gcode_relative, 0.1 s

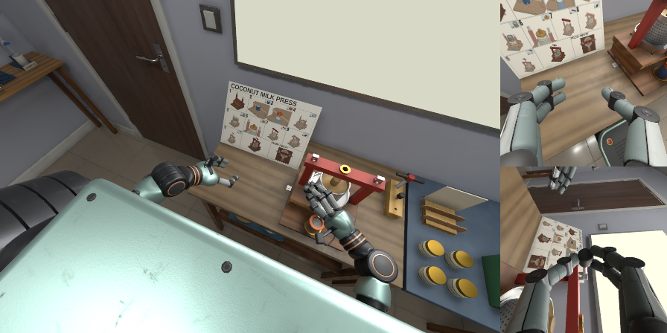R 399 -35 279, 55 83 1, 1 -1 100, 14, tips 0 -14 145, 12 17 147, -12 17 146. L 401 239 202, 68 -32 -66, -45 -89 -4, 54, tips 0 36 146, 12 -35 147, -12 -35 147. Base. Camera 113 29 798, 48 21 -85, 41 -91 0

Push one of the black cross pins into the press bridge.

T1 G91 G1 X7.0 Y2.0 Z-2.9 A-0.6 B-0.7 C0.6 S0.1
T2 G91 G1 X0.0 Y0.0 Z0.0 A0.0 B0.0 C0.0 S54.1
